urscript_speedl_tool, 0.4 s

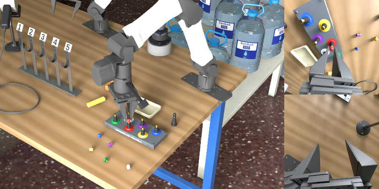R -320 904 1752, -21 84 -50, -97 -25 -1, 75. L -39 970 1172, 1 100 1, -93 1 -37, 16. Camera 1887, 0 60 80, 100 -1 0

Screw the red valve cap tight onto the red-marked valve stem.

speedl(in_tool([0.000, 0.000, 0.000, 0.00, 0.00, 0.00]), a=5) # right
rq_move(0) # right
speedl(in_tool([0.007, -0.010, -0.006, -0.03, 0.01, 0.08]), a=5) # left
rq_move(173) # left
